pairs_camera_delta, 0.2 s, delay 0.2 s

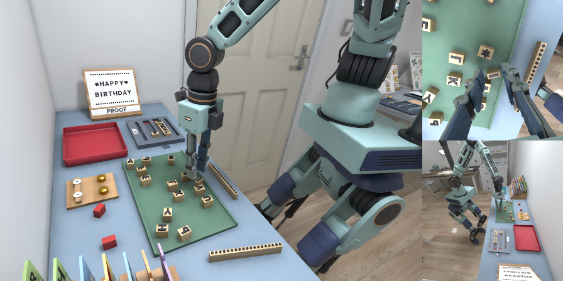R -37 69 617, -9 87 49, 55 -36 75, 30. Base. Camera 427, 9 -87 -48

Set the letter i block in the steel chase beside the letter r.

position x=-1 y=+13 z=+7 rotation rx=-0.1 ry=+0.4 rz=+0.3 | base forward=+0 left=+0 turn_left=+0.0
